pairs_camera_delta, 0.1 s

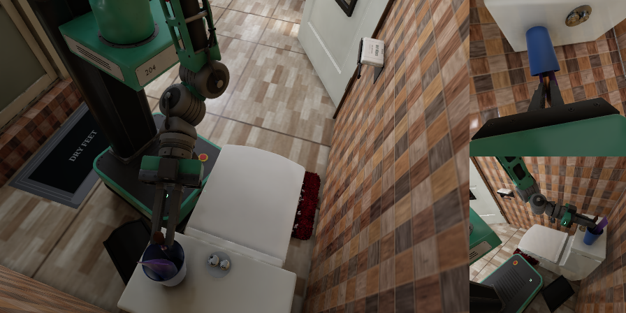R -129 145 482, -8 95 -29, 100 8 -2, 14. Camera 1352, 3 -57 -82

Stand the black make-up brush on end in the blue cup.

position x=+0 y=+8 z=+9 rotation rx=+0.0 ry=+0.0 rz=-0.1 grip=-4
